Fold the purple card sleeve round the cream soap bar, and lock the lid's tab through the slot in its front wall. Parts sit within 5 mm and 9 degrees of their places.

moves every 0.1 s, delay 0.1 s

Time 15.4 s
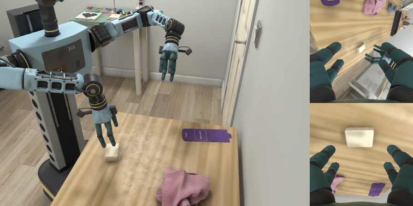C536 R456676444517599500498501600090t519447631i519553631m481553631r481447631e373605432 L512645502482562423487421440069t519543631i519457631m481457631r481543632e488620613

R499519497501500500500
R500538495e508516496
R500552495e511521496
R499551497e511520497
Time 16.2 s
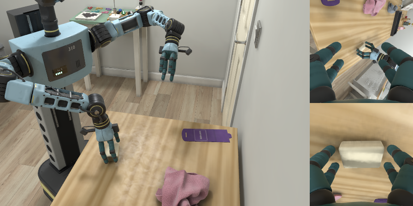C536 R456697442517599501498500600090t519447631i519553631m481553631r481447631e377613430 L512644502482562423487421440069t519543631i519457631m481457631r481543632e488620613

R499502500
hold
hold
Rt500512500i500489500m500489500r500511500
hold
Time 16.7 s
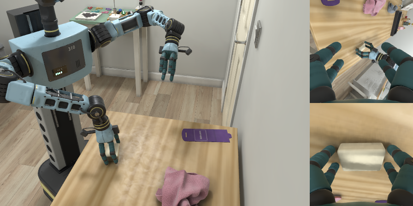C536 R456698442517599501498500600090t519447631i519553631m481553631r481447631e377613430 L512645502482562423487421440069t519543631i519457631m481457631r481543632e488620613

Rt500512500i500489500m500489500r500511500
Rt500501500i500499500m500499500r500501500
Rt500505500i500492500m500492500r500507500
Rt500510500i500483500m500483500r500515500
Rt500513499i500479499m500479499r500519499
hold
R499495500i500481499m500481499
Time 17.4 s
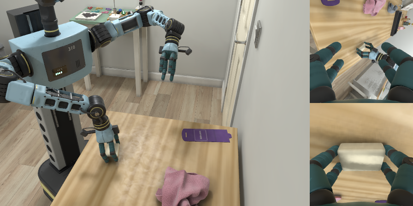C536 R456698442517599501498500600071t519457631i519544631m481544631r481457631e378613430 L512644502482562423487421440069t519543631i519457631m481457631r481543632e488620613

R499486500
R499471500
R498454500e490482502
R499443500e489478504
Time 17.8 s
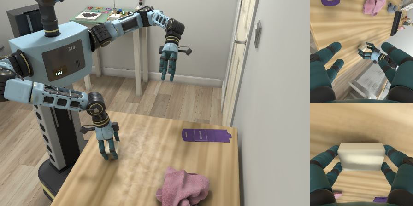C536 R456693442517599501498500600070t519457631i519544631m481544632r481457631e376612430 L512645502482562423487421440069t519543631i519457631m481457631r481543632e488620613

R500440501500501500500e492478506
R504446501501505499500e497481507
R509455501501509499500
R514466500501514499500
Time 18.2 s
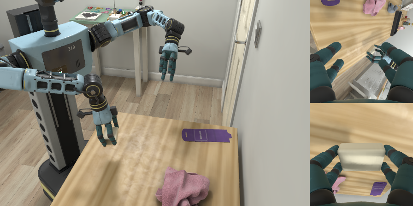C536 R457674443518598500501499600070t519457631i519544631m481544632r481457631e373605432 L512644502482562423487421440069t519543631i519457631m481457631r481543632e488620613

R518476500501518499500
R517484501501516499500
R510491501500511499500
R504496501500505499500
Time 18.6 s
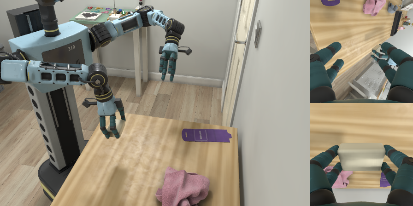C536 R463666443518598498519498598070t519457631i519544631m481544632r481457631e377601435 L512645502482562423487421440069t519543631i519457631m481457631r481543632e488620613

L498499500
hold
hold
L503505494501493502500
L507510488503485503500e504500493
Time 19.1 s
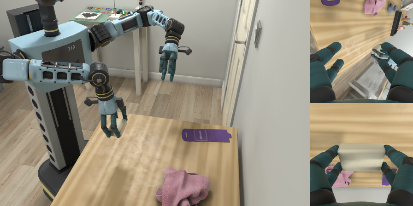C536 R464666443519598498521498598070t519457631i519544631m481544632r481457631e378601436 L512645502482562423487421440069t519543631i519457631m481457631r481543632e488620613

L510515483504479505500e505497490
R498499499 L511516481504477505500e506496488
L512515481504476505500e507494484
L512516481504476505500
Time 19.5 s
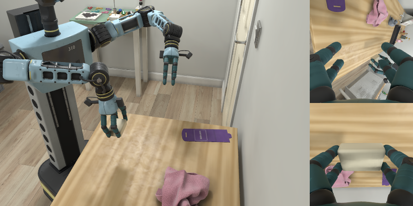C536 R464666443519598498521498598070t519457631i519544631m481544632r481457631e378601436 L515649498494564424503424436069t519543631i519457631m481457631r481543632e489619611

L512515481504476505500
L511516481504476504500e508490477
L511515481504476504500
L511516481504476504500
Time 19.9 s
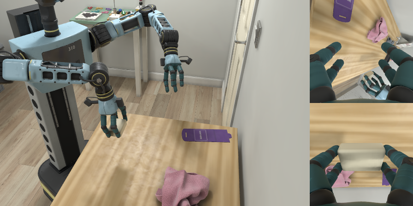C536 R464666442519598498521498598070t519457631i519544631m481544632r481457631e378601436 L520655491510568427525428436069t519543631i519457631m481457631r481543632e492616605

L512516480504476505500e508491467
L513516480504476505500
L512516480504476505500
L513515480504476505500
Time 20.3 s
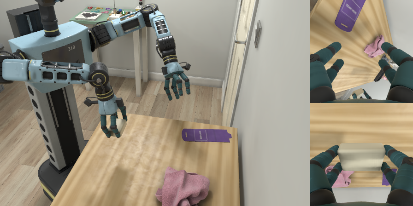C536 R464666442519598498521498598070t519457631i519544631m481544632r481457631e378601436 L525661485524573436546433441069t519543631i519457631m481457631r481543632e494613595

L512515480504476504500
L513516480505476504500
L512516480505476504500
L513516480504476505500
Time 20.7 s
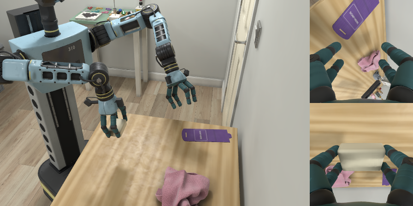C536 R464666442519598498521498598070t519457631i519544631m481544632r481457631e378601436 L530666479535577448564439453069t519543631i519457631m481457631r481543632e495610582

L512516481504476505500
L513516481504476505500
L513516480504476504500
L513516480505476504500
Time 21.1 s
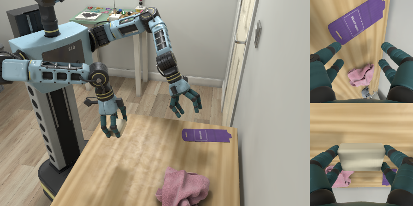C536 R464666442519598498521498598070t519457631i519544631m481544632r481457631e378601436 L535672473542582463578446469069t519543631i519457631m481457631r481543632e494610566

L513516480505476504500
L512515481504477505500
L507511487502484503500
hold
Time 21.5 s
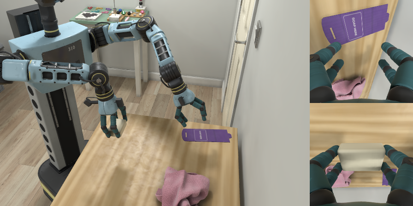C536 R464666442519598498521498598070t519457631i519544631m481544632r481457631e377601436 L540678466545587479587452489069t519543631i519457631m481457631r481543632e490615549

L500501499500497500500
hold
hold
hold
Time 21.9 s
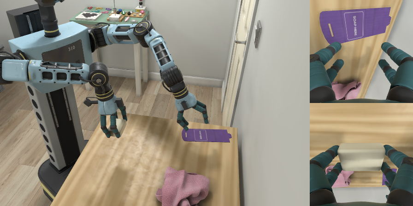C536 R464666442519598498521498598070t519457631i519544631m481544632r481457631e377601436 L541679465546587484588453495069t519543631i519457631m481457631r481543632e489617545

L500511501
L501523502500499499500
L502531503
L502532503
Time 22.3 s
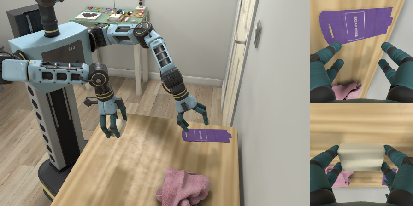C536 R464666442519598498521498598070t519457631i519544631m481544632r481457631e377601436 L541682464546587484588453495069t519543631i519457631m481457631r481543632e489619544

L501526502500499500500
L500519502
L499513501
L498510501
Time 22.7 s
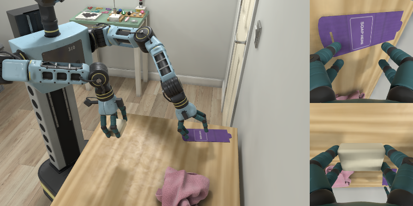C536 R464666442519598498521498598070t519457631i519544631m481544632r481457631e377601436 L542692465546587485588453497069t519543631i519457631m481457631r481543632e489624543

L495507501
L492505501
L485504502
L476503503i500493501
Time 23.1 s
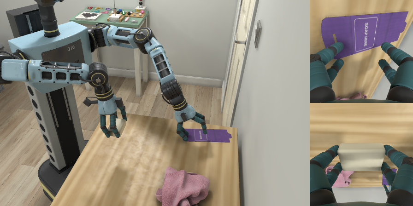C536 R463666442519598498521498598070t519457631i519544631m481544632r481457631e377601436 L541694465546587485588453496064t519543631i519462631m481457631r481543632e489624542

L461502506500501500500i500490501e505490512
L449501510500503500500i500490500e506486515
L441501513500504500500i500489500e505483516
L438502514500504500500i500488500
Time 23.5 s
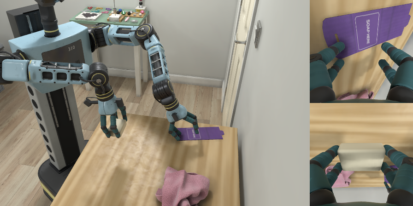C536 R464666442519598498521498598070t519457631i519544631m481544632r481457631e377601436 L530694466546587484588453496063t519543631i519463631m481458631r481543632e490620546

L437502515500504500500i500488500
L437502515500504501500i500487500
L437502515500504501500i500486499
L437503515500503501500i500485499
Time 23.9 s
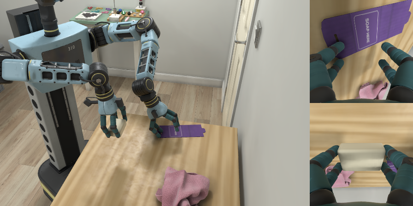C536 R464666442519598498521498598070t519457631i519544631m481544632r481457631e378601436 L510694471546587481587452491064t519543631i519462631m481457631r481543632e491614550

L437503515501503501500i500484499e493490493
L437503515501504501500i500483499e491490490
L438503515501504500500i500482499
L437503515500504500500i500481499
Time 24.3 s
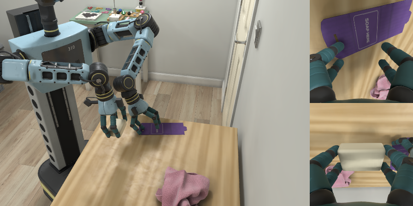C536 R464666442519598498521498598070t519457631i519544631m481544632r481457631e378601436 L490694475545587480587452488064t519543631i519462631m481457631r481543632e489610549

L437503515500504500500i500480498
L437503515500504501500i500479498
L437503515500504501500i500478498e484496477
L439503515500504500500
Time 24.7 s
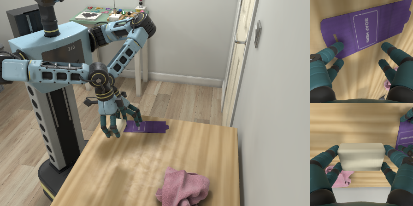C536 R464666442519598498521498598070t519457631i519544631m481544632r481457631e378601436 L470694479544587478586452484065t519543631i519461631m481457631r481543632e486608545

L447503513i500477497
L457503511500501500500i500476497
L471503508
L483501505i500476497
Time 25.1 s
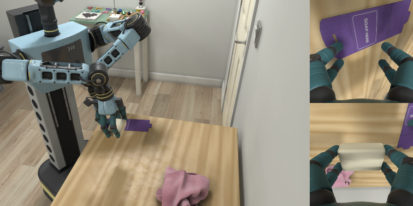C536 R464666442519598498521498598070t519457631i519544631m481544632r481457631e378601436 L452694483543587476586452480066t519543631i519460631m481457631r481543632e480607537

L492494503i500476497
L499488502499501500500i500476497
L513486502498507498500
L526487503496514496500i500491498
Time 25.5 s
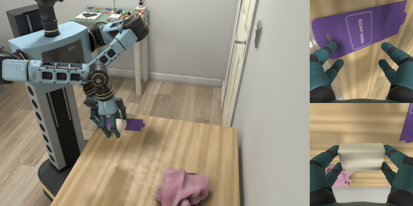C536 R464666442519598498521498598070t519457631i519544631m481544632r481457631e378601436 L448692484542588477586453480081t519543631i519445630m481457631r481543632e479607536

L535489505495520495500i500512502
L539490506495522495500i500519503
L540491506495523494500i500518502e521492551
L540491505495523494500e519495553
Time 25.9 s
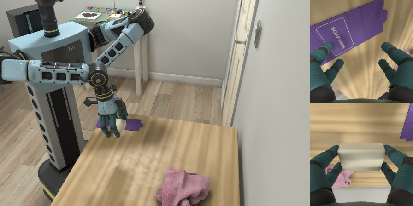C536 R464666442519598498521498598070t519457631i519544631m481544632r481457631e377601436 L458689485540584465579448467080t519543631i519446630m481457631r481543632e485603548

L539491505495523494500e519502557
L538491505495523495500e520515561
L539491505494522495500e520527566
R501500503 L540492505494522494500e516534566
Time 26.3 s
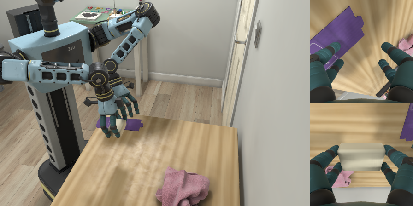C536 R464666442519598498521498598070t519457631i519544631m481544632r481457631e377601436 L471686486534580450564442450070t519543631i519456631m481457631r481543632e492603567

R506502514 L540492505494522494500e510536564
R513505526 L540491505495523494500e503534557
R518507535500500501500 L540491505495523494500e499532552
R521508539 L541492505495523494500e496528544
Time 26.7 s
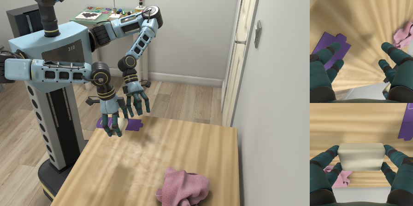C536 R466667446519598498521498598070t519457631i519544631m481544632r481457631e380601437 L484683487524575438546435440070t519543631i519456631m481457631r481543632e496614588

R521508540 L541492504494523494500e494522534
R521508540501499500500e528503520 L541491504494523494500e494519526
R520508540e527503521 L541490503494523494500
R520508539e527504522 L541490503494522494500
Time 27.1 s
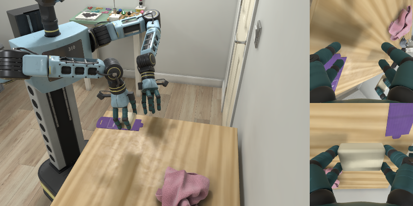C536 R473670459518598498521498598070t519457631i519544631m481544632r481457631e389602443 L498680488510570429525430434070t519543631i519456631m481457631r481543632e494623601

R520508539e527507523 L541490503494522494500
R520508539500499500500e527509525 L540490502494523494500
R520508539e527510527 L540490502494523494500
R519508538e525511527 L537490502493522494500
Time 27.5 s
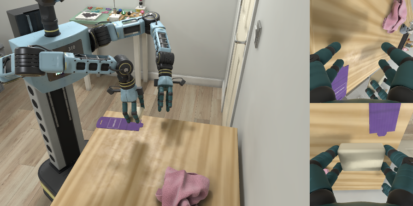C536 R480672472517598498521498598070t519457631i519544631m481544632r481457631e398603451 L512678489496566425504425434070t519543631i519456631m481457631r481543632e494626603

R513505527e517508519 L525492501494516496500
R506502515
hold
L498498500500501499500
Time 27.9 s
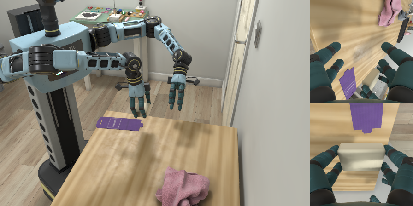C536 R486675482517599498520498598070t519457631i519544631m481544632r481457631e405606458 L522675490483562423487421440070t519543631i519456631m481457631r481543632e496629599

hold
hold
hold
B496498500
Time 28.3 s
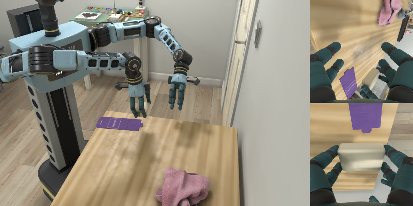C536 R486675482517598498520498598070t519457631i519544631m481544632r481457631e405606458 L522675490483562423486421440070t519543631i519456631m481457631r481543632e496629599

B486492500
B473484500
B461478500
B455475500
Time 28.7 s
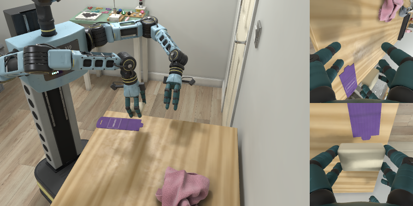C536 R478675484517599499520498598070t519457631i519544631m481544632r481457631e398605459 L514676491483562423487421440070t519543631i519456631m481457631r481543632e489629601

B456475500
B464479500
B476486500
hold
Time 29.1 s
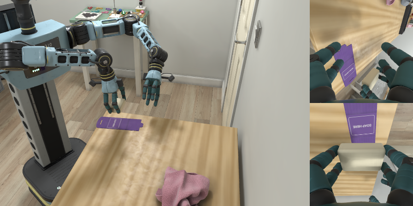C536 R457674488518598498520498598070t519457631i519544631m481544632r481457631e379606464 L493674496483562423486421440070t519543631i519456631m481457631r481543632e469629605

hold
hold
hold
hold
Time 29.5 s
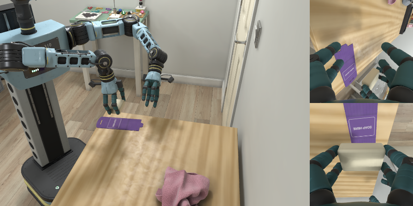C536 R458675488517599499520498598070t519457631i519544631m481544632r481457631e376606465 L494676496483562423487421440070t519543631i519456631m481457631r481543632e467629605

hold
hold
hold
hold
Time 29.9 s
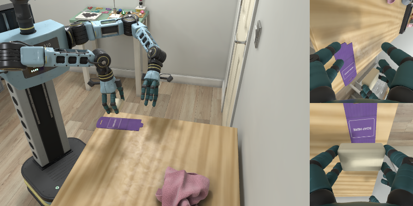C536 R457675488517598498520498598070t519457631i519544631m481544632r481457631e376606465 L492675496483562423486421440070t519543631i519456631m481457631r481543632e467629606

hold
R496502501500499500500 L498500497
R491519504499496501500 L500508482500497497500
R485539507499493502500 L502517466499494495500
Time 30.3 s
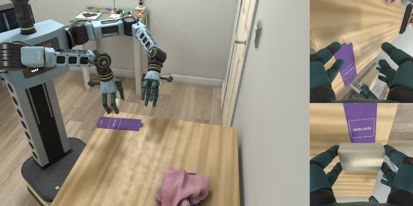C536 R456675489517598498519498598070t519457631i519544631m481544632r481457631e376606465 L493675496483562423486421440070t519543631i519456631m481457631r481543632e467629606

R485554507499493503500e507519498 L502524457499492494500
R489556504500495502500 L500526458498492494500
R493544502 L497527471
R496528502 L495526485499496497500
